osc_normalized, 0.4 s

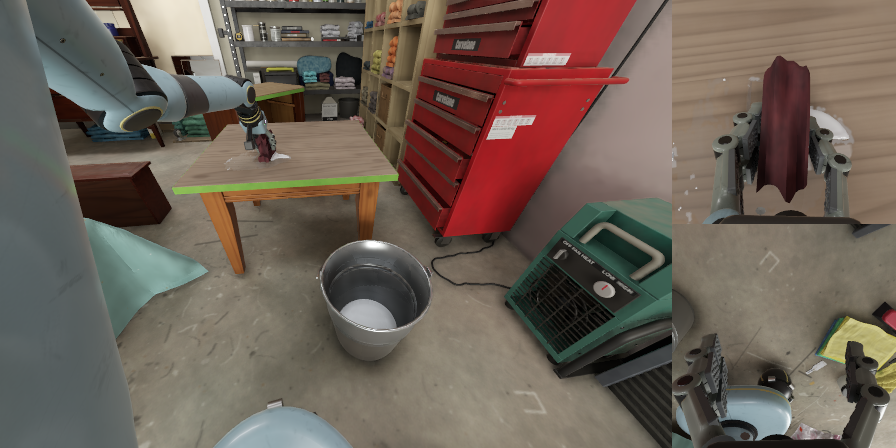R 623 -241 505, -4 0 -100, 0 -100 0, 104. L 529 808 496, 41 39 -83, 69 -72 0, 35. Head 46 39. Camera 154 62 785, 54 56 -63, 72 -69 0

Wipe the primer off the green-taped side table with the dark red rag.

[0.000, 0.000, 0.000, 0.000, 0.000, 0.000, -1.00, 0.171, -0.179, 0.002, -0.023, -0.028, -0.001, 0.48, 0.000, 0.000]
